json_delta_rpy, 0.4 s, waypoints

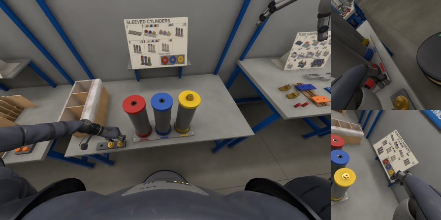R 502 -360 1368, -1 0 -100, 71 70 0, 96, tips 15 -32 111, 21 124 112, 4 125 112, -12 126 109, -30 121 88. L 376 317 794, 0 0 -100, -8 100 0, 50, tips 15 -14 124, 24 -79 125, 6 -80 125, -10 -40 66, -22 -39 60. Base. Head 0 55. Camera 123 0 1506, 57 0 -82, 0 -100 0

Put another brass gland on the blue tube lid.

{"right": {"position": {"x": -0.4, "y": -0.4, "z": -0.3}, "thumb": {"thumb_x": -0.1, "thumb_y": -0.1, "thumb_z": -0.1}, "middle": {"middle_x": 0.1, "middle_y": 0.0, "middle_z": -0.1}, "ring": {"ring_x": 0.0, "ring_y": 0.0, "ring_z": 0.1}, "little": {"little_x": 0.1, "little_y": 0.1, "little_z": 0.0}}, "left": {"position": {"x": 3.4, "y": 2.5, "z": -55.3}, "rotation": {"roll": 0.0, "pitch": 0.0, "yaw": 2.5}, "grip": 0.53, "thumb": {"thumb_x": 0.1, "thumb_y": 0.2, "thumb_z": 0.0}, "index": {"index_x": 0.0, "index_y": -0.2, "index_z": 0.0}, "middle": {"middle_x": 0.0, "middle_y": -0.4, "middle_z": 0.0}, "ring": {"ring_x": 0.0, "ring_y": -0.1, "ring_z": -0.2}, "little": {"little_x": 0.7, "little_y": 0.0, "little_z": -0.6}}}
